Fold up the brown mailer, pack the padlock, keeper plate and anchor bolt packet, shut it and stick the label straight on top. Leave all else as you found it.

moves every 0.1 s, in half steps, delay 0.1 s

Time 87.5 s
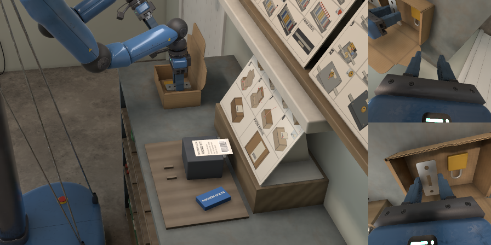C536 R500774676502600500479500598040e435713627 L480745730558575469481550585041e381727708

R500544500
R498532499500500500514
R498516499
hold
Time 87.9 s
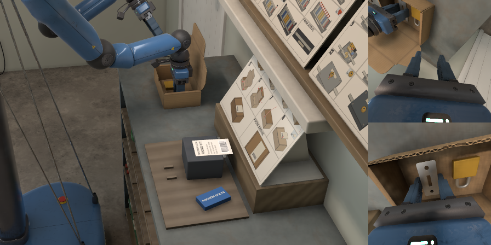C536 R500781676500600500478500598040e437712628 L480745730558575469481550585041e381727708

hold
hold
hold
R500492500
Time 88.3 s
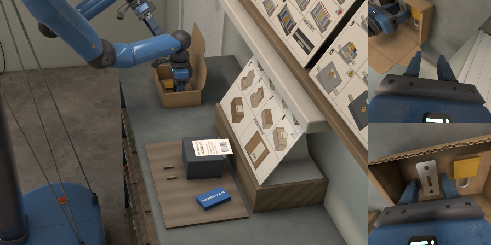C536 R500781676500600500478500598054e437712628 L480745730558575469481550585041e381727708

R498454499503500492500
R495416496503500486500
R494402487504500482500
R497406473505498480500
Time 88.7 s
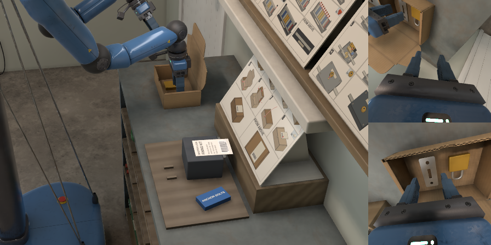C536 R500769675508600502478500598054e433714626 L480745730558575469481550585041e381727708

R499430442503494480500
R502452416502492477500
R508470401502490482500
R513480397500492487504
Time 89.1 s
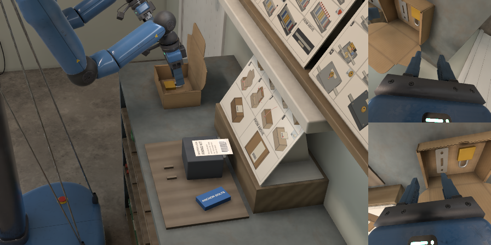C536 R500755662523597506473501596054e424721617 L480745730558575469481550585041e381727708

R518490396498494493500
R519498399496494499500
R521500399497494501500
R521500397498494499505
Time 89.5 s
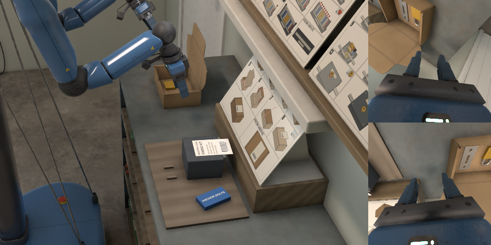C536 R504753636527596507468502595058e419724606 L480745730558575469481550585041e381727708

R522500397496494499500
R521500399496494499500
R519500399498496499500
R519500399498496499505
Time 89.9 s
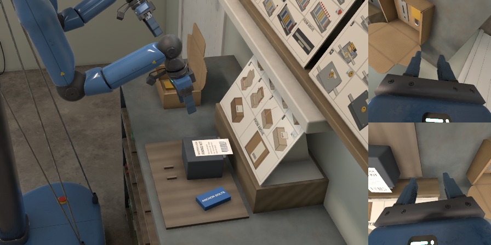C536 R509753613527596507463504593063e419725600 L480745730558575469481550585041e381727708

R521498399498494499500
R521498399496494499500
R521500399496494501500
R522500397497496501505
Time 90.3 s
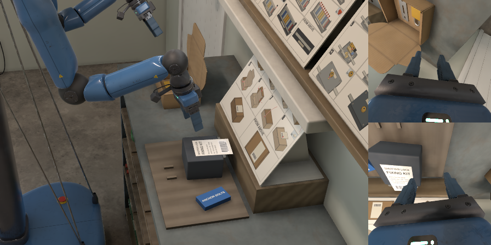C536 R514753590527596507459505591068e423723594 L480745730558575469481550585041e381727708

R521500399498496499500
R521498399498494499500
R521498399498494499500
R519500399496496499506
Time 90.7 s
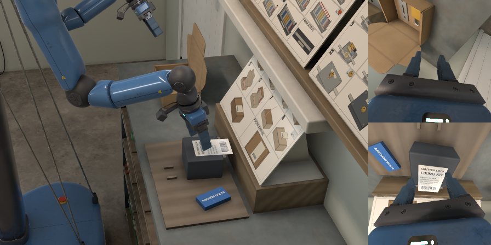C536 R518753570527596507455506589073e428721589 L480745730558575469481550585041e381727708

R519500399496496499500
R522502402497494501500
R524520415496494505500
R522542431494494511500
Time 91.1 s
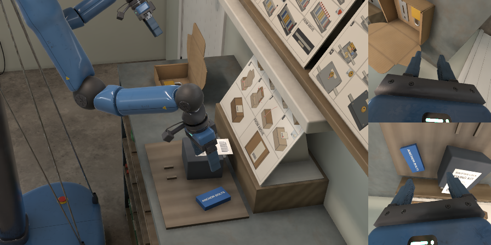C536 R523755546525597507451507587079e438714577 L480745730558575469481550585041e381727708

R521562452494496517500
R521568471494496517500
R512542489494496511500
R503512499
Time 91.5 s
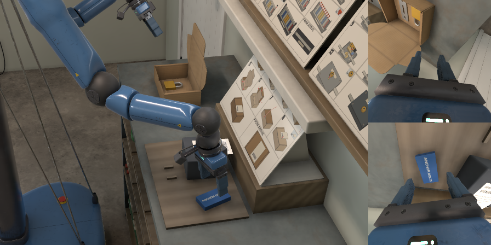C536 R527767538514599504447504585079e447707572 L480745730558575469481550585041e381727708

hold
R499498502500502500500
hold
hold
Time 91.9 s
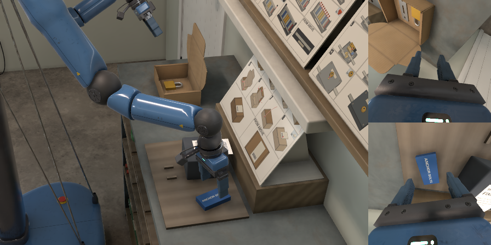C536 R527767539514599503448504585079e448707572 L480745730558575469481550585041e381727708

R501522498498500512500
R499540497495500521500
R499538497495500520500
R500532500496500511500
